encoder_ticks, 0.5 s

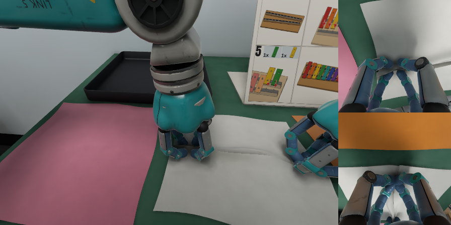R joints 45 60 -64 132 64 -78 -53, 307 -201 8, 2 17 -99, -67 74 11, 1, tips 0 -7 117, 5 0 117, 0 7 117, -5 0 117. L joints 68 22 -77 107 -113 79 48, 322 -17 13, -1 -18 -98, 66 -74 13, 15, tips 0 16 122, 13 0 121, 0 -13 121, -14 0 122. Torso joints 443. Base. Head 4 40. Camera 161 6 226, 76 5 -64, 7 -100 0
2564,2730,1318,3555,2780,1157,1445,1,0,-7,117,5,0,117,0,7,117,-5,0,117,2819,2298,1170,3270,765,2947,2595,15,0,16,122,13,0,121,0,-13,121,-14,0,122,443,0,0,2048,2094,2503

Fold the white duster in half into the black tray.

2557,2737,1316,3552,2778,1164,1436,0,0,1,113,-10,0,108,0,-8,107,10,0,108,2813,2304,1166,3272,761,2944,2592,0,0,-2,112,-11,0,106,0,11,106,11,0,106,443,0,0,2048,2093,2505
